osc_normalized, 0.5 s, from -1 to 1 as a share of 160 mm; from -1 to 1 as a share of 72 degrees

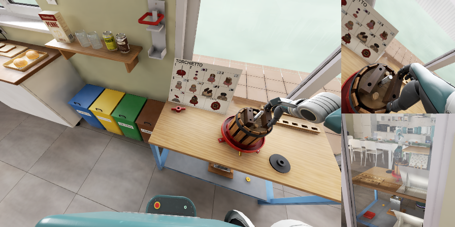R 492 -430 245, 1 0 -100, 97 -23 1, 83, tips 15 -2 125, 21 96 126, 4 96 125, -13 92 122, -28 93 108. Base. Camera 125 -2 742, 58 4 -81, 6 -100 0

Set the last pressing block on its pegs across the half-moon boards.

[0.008, 0.011, -0.117, 0.004, 0.000, 0.000, -0.43, 0.000, 0.000, 0.000, 0.000, 0.000, 0.000, 0.000, 0.000, 0.000, 0.000, 0.000, 0.000, 0.000, 0.000, 0.000, 0.000, 0.000, 0.000]
